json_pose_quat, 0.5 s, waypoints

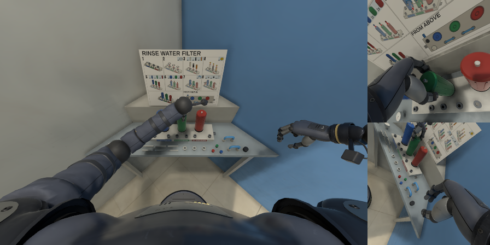R 342 -418 283, 0 0 -100, 79 61 0, 25, tips 15 27 125, 23 66 126, 7 67 126, -10 41 66, -21 39 60. L 567 12 174, 0 0 -100, -97 -26 0, 50, tips 15 -13 124, 24 -77 125, 6 -78 125, -10 -40 63, -21 -39 57. Base. Head 0 55. Camera 122 -1 737, 57 0 -82, 0 -100 0
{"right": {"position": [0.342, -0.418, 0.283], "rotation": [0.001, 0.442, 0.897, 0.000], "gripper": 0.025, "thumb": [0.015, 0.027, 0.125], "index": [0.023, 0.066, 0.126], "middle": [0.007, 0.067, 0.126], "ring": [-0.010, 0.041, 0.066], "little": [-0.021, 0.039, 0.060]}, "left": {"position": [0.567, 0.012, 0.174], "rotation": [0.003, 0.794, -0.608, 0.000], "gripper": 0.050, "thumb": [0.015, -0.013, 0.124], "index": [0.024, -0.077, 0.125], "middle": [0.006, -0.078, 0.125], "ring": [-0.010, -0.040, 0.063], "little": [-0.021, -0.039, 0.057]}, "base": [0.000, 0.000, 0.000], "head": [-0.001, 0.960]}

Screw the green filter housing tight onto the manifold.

{"right": {"position": [0.343, -0.417, 0.283], "index": [0.023, 0.067, 0.126]}, "left": {"position": [0.568, 0.011, 0.172], "rotation": [0.002, 0.456, -0.890, 0.000], "gripper": 0.035, "thumb": [0.017, -0.042, 0.119], "index": [0.022, -0.061, 0.122], "middle": [0.006, -0.063, 0.121], "ring": [-0.010, -0.040, 0.058], "little": [-0.021, -0.040, 0.053]}, "base": [0.000, 0.000, 0.001]}
